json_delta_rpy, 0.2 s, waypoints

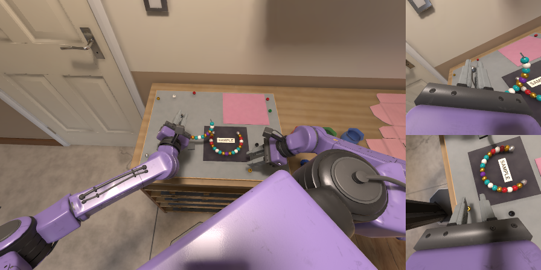R 254 -342 874, 39 49 -78, 78 -63 -1, 30. L 494 -193 973, 72 -68 -14, -63 -56 -54, 13. Base. Head -32 58. Camera 108 -37 1504, 44 -28 -85, -54 -84 0

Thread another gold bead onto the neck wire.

{"right": {"position": {"x": -20.5, "y": 11.4, "z": -22.4}, "rotation": {"roll": 1.0, "pitch": -1.3, "yaw": 4.0}}, "left": {"position": {"x": 0.3, "y": -0.1, "z": -0.4}, "rotation": {"roll": -0.1, "pitch": 0.1, "yaw": 0.0}, "grip": 0.00}}
